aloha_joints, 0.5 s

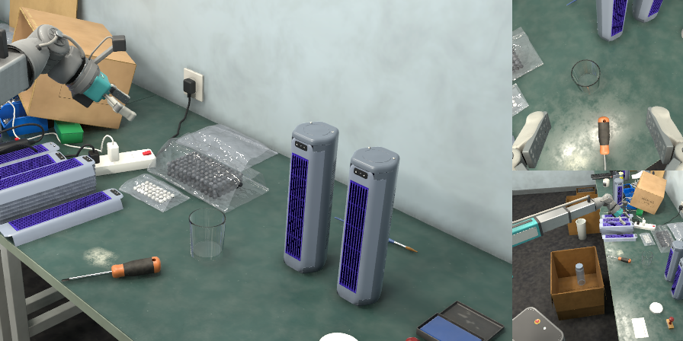R joints 16 168 159 -45 -66 -113, 865 -371 374, 21 -73 -65, -96 -28 0, 70. Torso joints 751. Camera -524 -591 990, 88 -1 -47, 1 -100 4
[0.287, 0.168, 0.159, -0.778, -1.148, -1.969, 1.00, 0.751]

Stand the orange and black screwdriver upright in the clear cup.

[0.287, 0.168, 0.158, -0.775, -1.149, -1.970, 1.00, 0.693]
